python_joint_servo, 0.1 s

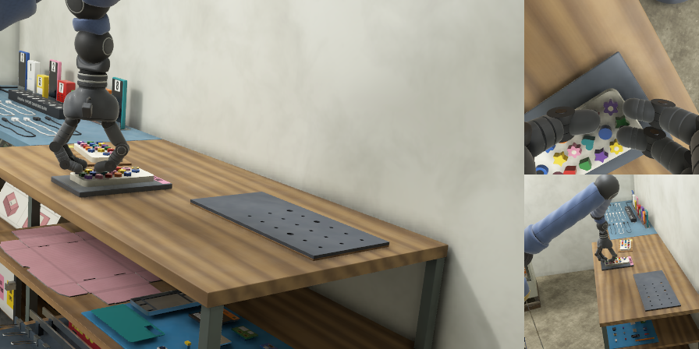R joints -35 129 18 120 -54 15 62, 623 -471 43, 1 0 -100, 15 99 0, 19, tips 0 -23 159, 15 20 161, -15 16 160. Torso joints 613. Base. Camera -1001 -502 429, 95 -20 -22, -18 -98 9
arm.servo_j([-0.615, 2.248, 0.307, 2.095, -0.938, 0.254, 1.080])
arm.gripper.move(0.019)
arm.move_thumb(0.000, -0.023, 0.159)
arm.move_index(0.015, 0.020, 0.161)
arm.move_middle(-0.015, 0.016, 0.160)
torso.move(0.613)
base.move(0.000, 0.000, 0.000)

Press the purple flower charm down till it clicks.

arm.servo_j([-0.604, 2.219, 0.312, 2.102, -0.921, 0.275, 1.078])
arm.gripper.move(0.017)
arm.move_thumb(0.000, -0.021, 0.159)
arm.move_index(0.015, 0.019, 0.161)
arm.move_middle(-0.015, 0.018, 0.160)
